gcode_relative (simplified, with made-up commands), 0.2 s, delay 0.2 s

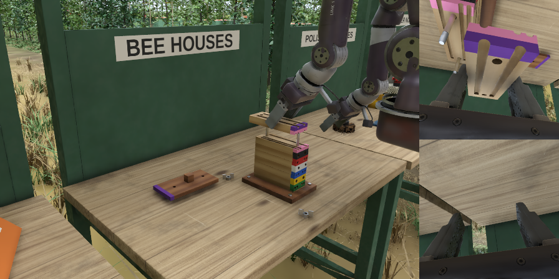R 507 -189 114, 64 1 -77, -1 100 0, 76. L 382 220 235, 55 8 -83, -15 99 0, 57. Base. Camera -268 900 514, 77 -54 -34, -57 -82 0

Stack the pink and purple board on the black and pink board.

T2 G91 G1 X13.0 Y-22.1 Z-2.4 A-0.2 B-0.2 C-0.7 S47.1
